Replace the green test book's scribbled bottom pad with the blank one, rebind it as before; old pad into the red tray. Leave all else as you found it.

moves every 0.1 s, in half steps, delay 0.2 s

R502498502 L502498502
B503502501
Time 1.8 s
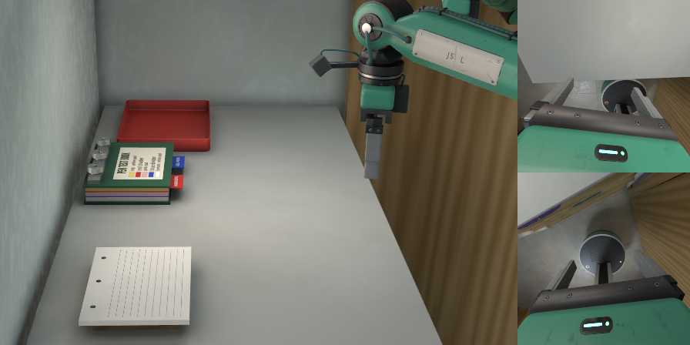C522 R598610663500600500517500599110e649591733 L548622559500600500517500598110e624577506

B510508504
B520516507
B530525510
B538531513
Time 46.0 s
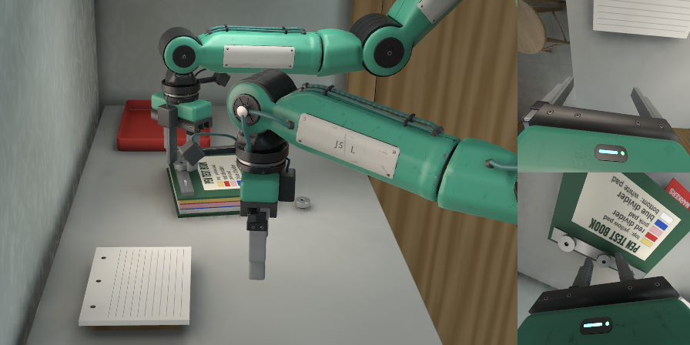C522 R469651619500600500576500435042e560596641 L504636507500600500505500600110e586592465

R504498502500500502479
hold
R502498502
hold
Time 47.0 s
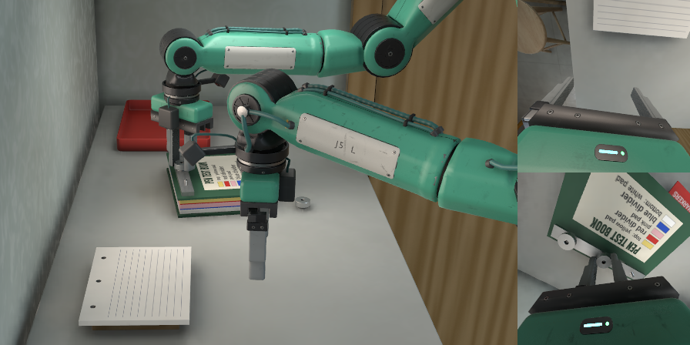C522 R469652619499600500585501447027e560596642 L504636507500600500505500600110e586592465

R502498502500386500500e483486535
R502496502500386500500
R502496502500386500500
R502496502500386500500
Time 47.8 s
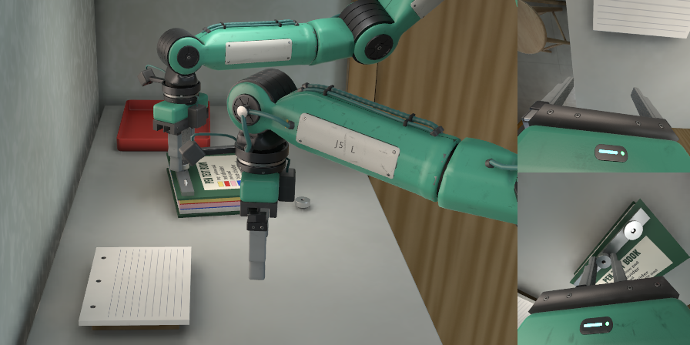C522 R469652619500600500540501592026e556593655 L504636507500600500505500600110e586592465

R502496502500386500500
R502496504500386500500
R502496504500386500500
R502496504500388500500e481476517
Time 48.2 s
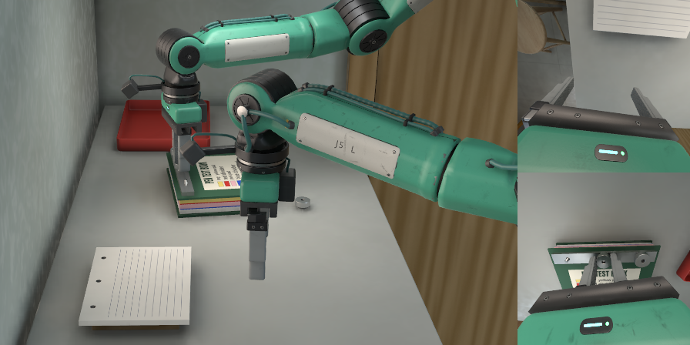C522 R469652618500600500457500590026e553590660 L504636507500600500505500600110e586592465

R502496504500386500500
R502496504500386500500
R500494502500388500500
R500494504500388500500
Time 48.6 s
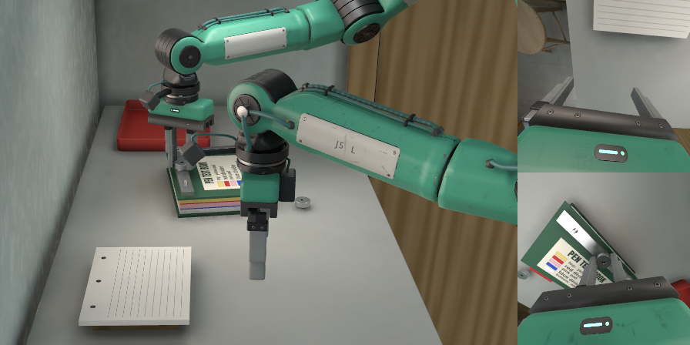C522 R470652619501600500407501536026e550586664 L504636507500600500505500600110e586592465

R500494504500386500500
R500494504500386500500
R500494502500388500500
R500494502500386502500
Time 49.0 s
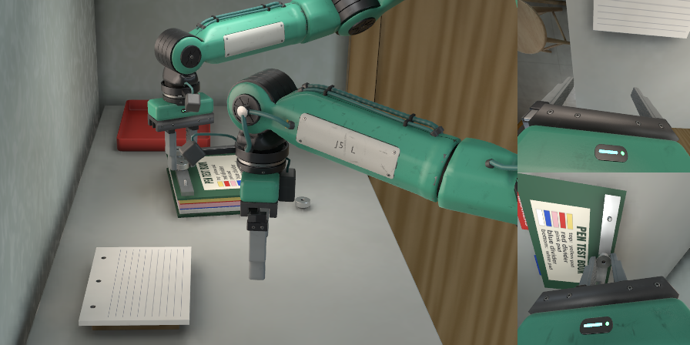C522 R470652619501600500418501443026e548583667 L504636507500600500505500600110e586592465

R500494502500386502500
R500494502500394502500
R500494502500434502500
R500494502500476500500
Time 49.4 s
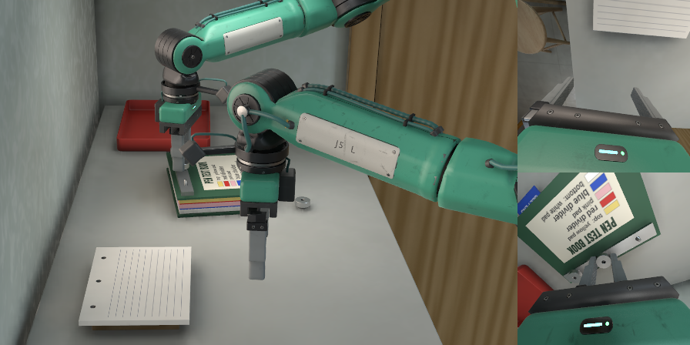C522 R470652619500600501489501401026e546580669 L504636507500600500505500600110e586592465

hold
hold
R500494502500550502510
R502494502500600502509e502506490
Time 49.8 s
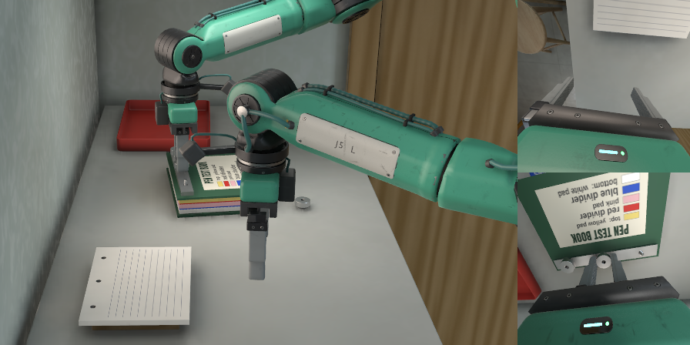C522 R470652619500600501519500402026e546578670 L504636507500600500505500600110e586592465

R504496500500618500500
R504498500500620500500
R502500500500618500500
R502500502500618500500
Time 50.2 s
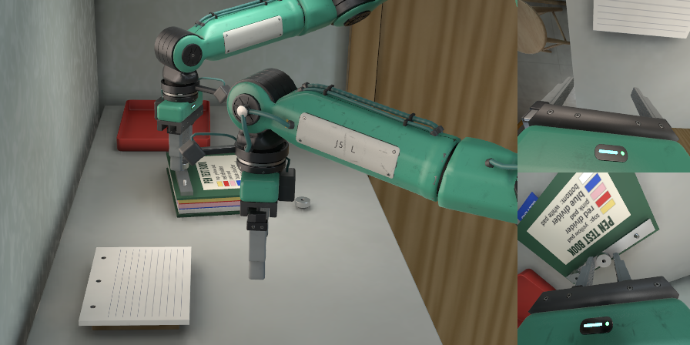C522 R469651619500600500460501408035e547580669 L504636507500600500505500600110e586591465

R504498504500618500500
R504498502500620500500
R502498500500618500500
R504498502502620500500
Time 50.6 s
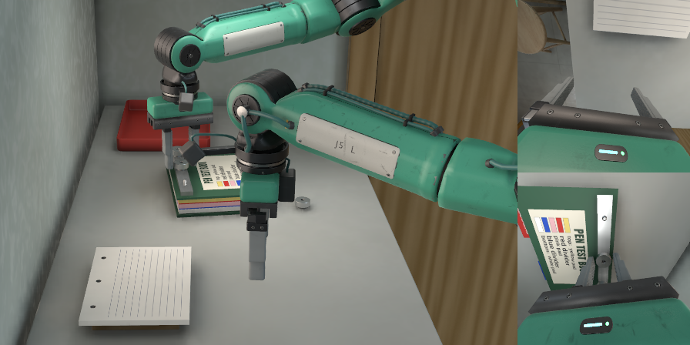C522 R469651619501600500404501473035e549584666 L504636507500600500505500600110e586592465

R504500502502618500500
R502498500500618500500
R502498502500618500500e505510480
R502498502500618500500
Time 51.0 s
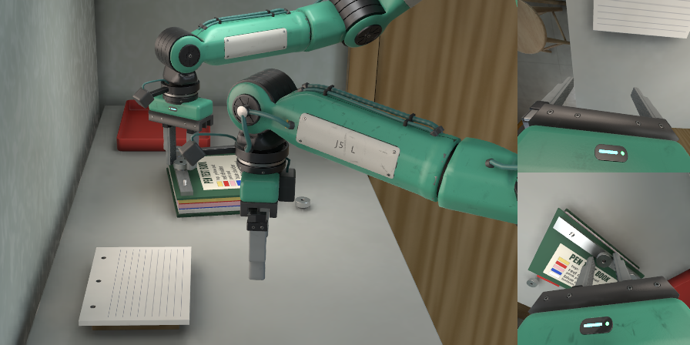C522 R469651619501600500413500550035e552588662 L504636507500600500505500600110e586592465

R504498502500620500500
R504498502500618500500
R502498500500618502500
R502500500500618500500
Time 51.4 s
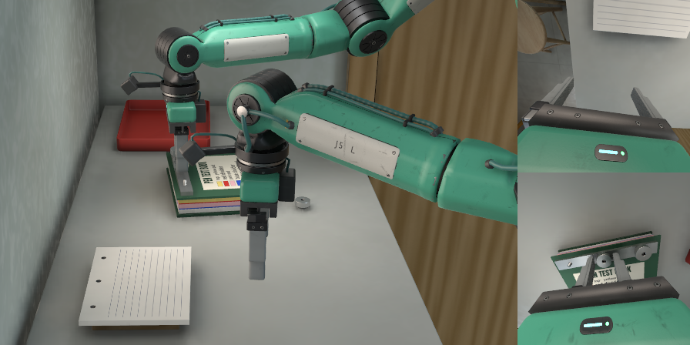C522 R469651619501600500485501599035e554591658 L504636507500600500505500600110e586592465

R504500502500618500500
R504498502500618500500e505504472
R502498502500618500500
R502496502502620500500
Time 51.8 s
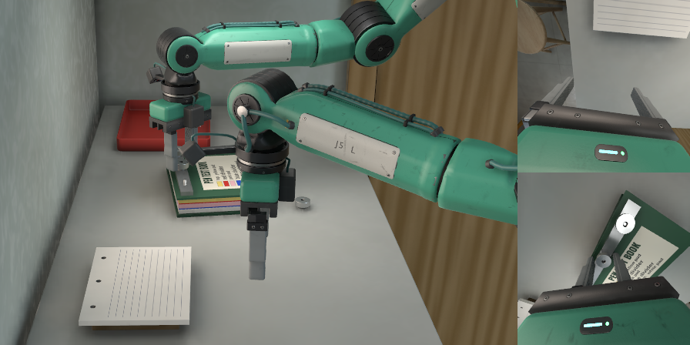C522 R469651619500600499576500565035e557594652 L504636507500600500505500600110e586592465

R504498500502620500500
R504498500500602500489
R502498502500518502500
R500498504500430502500e487492524
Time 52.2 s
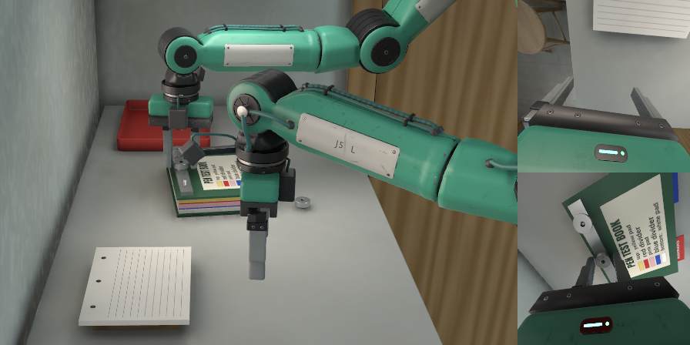C522 R469651619500600500598500481035e559596645 L504636507500600500505500600110e586592465

R502498504500388500500
R502498504500380500500
R500498502500380500496
R500498502500380502500
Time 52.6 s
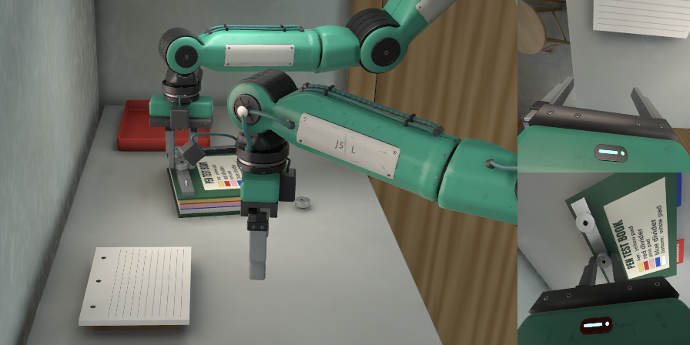C522 R469651619500600499600500509027e559596647 L504636507500600500505500600110e586592465

R500496504500380502500
R500496504500380500500e481478531
R500496504500380500500
R500496502500378502500
